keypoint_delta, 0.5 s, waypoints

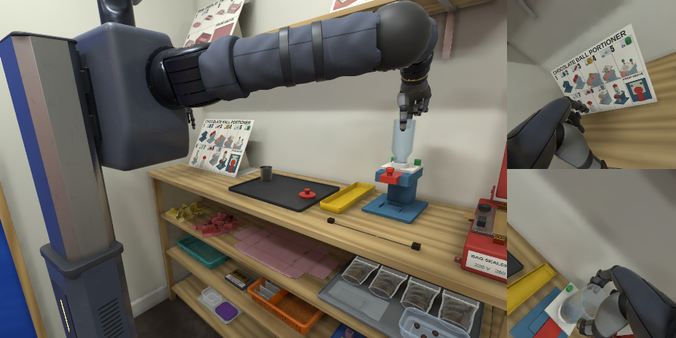R 442 83 766, -1 100 0, 56 1 83, 51, tips 15 14 124, 24 80 126, 6 80 125, -10 40 64, -22 39 58. L -303 99 1163, 0 100 1, -31 1 -95, 72, tips 15 12 123, 15 -105 123, 6 -44 74, -10 -40 66, -21 -39 60. Base. Camera 348, -1 25 97, 100 4 0

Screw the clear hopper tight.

R500500499485500559517500448t501517498i499489499m500489498r500500495l501500496 L500500502499499493501501502t500501499i500500500m500500499r500500500l500500500 B500500500
